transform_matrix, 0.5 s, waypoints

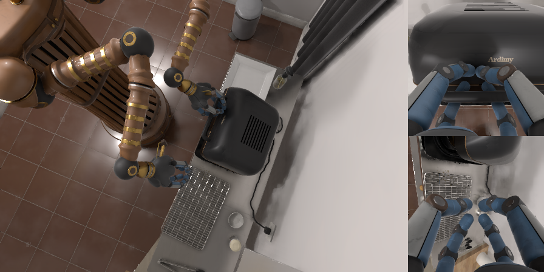R 708 -320 378, 59 17 -79, 68 -63 37, 22, tips 0 -22 178, 20 0 178, 0 20 178, -20 0 178. L 749 22 312, 76 -1 -65, 45 -71 54, 25, tips 0 12 179, 16 0 179, -2 -32 180, -32 -2 180. Camera 797 -288 1411, -6 14 -99, 93 37 -1
right matrix: 0.438 0.678 0.591 0.708 0.754 -0.635 0.169 -0.320 0.489 0.371 -0.789 0.378; gripper: 0.022; thumb: 0.000 -0.022 0.178; index: 0.020 0.000 0.178; middle: 0.000 0.020 0.178; ring: -0.020 0.000 0.178
left matrix: 0.462 0.453 0.762 0.749 0.705 -0.710 -0.005 0.022 0.538 0.540 -0.647 0.312; gripper: 0.025; thumb: 0.000 0.012 0.179; index: 0.016 0.000 0.179; middle: -0.002 -0.032 0.180; ring: -0.032 -0.002 0.180

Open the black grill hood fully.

right matrix: 0.419 0.608 0.674 0.715 0.709 -0.683 0.176 -0.296 0.567 0.404 -0.718 0.337; gripper: 0.024; thumb: 0.000 -0.022 0.179; index: 0.022 0.000 0.179; middle: 0.000 0.022 0.179; ring: -0.022 0.000 0.179
left matrix: 0.478 0.472 0.741 0.836 0.704 -0.710 -0.002 0.022 0.525 0.522 -0.672 0.392; gripper: 0.012; thumb: 0.000 0.006 0.177; index: 0.006 0.000 0.176; middle: 0.000 -0.024 0.177; ring: -0.024 0.000 0.177
